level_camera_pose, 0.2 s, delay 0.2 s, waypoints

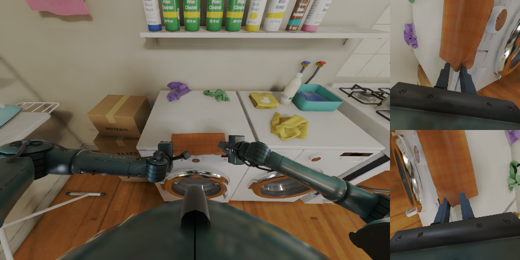R 137 483 373, -27 70 66, 3 -68 73, 22. L -110 484 362, 3 59 80, -1 80 -59, 22. Base. Head 0 45. Camera 1358, 0 71 71, 100 0 0
R534621343473570566503432573022 L473621340503559580499580441022 B500500500 E500500

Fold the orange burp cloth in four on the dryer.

R535619336466575556503441581030 L472620335503559580499580441030
